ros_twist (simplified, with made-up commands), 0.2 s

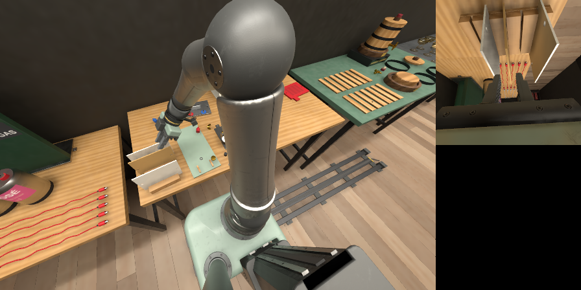R 406 200 183, -4 64 -77, -100 -7 0, 26. Base. Camera -3 121 676, 51 -23 -83, -41 -91 0

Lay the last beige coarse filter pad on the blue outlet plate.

twist: {linear: {x: -0.005, y: 0.024, z: -0.075}, angular: {x: 0.00, y: 0.00, z: 0.00}}
gripper: {position: 0.026}
cmd_vel: {linear: {x: 0.000, y: 0.000}, angular: {z: 0.00}}
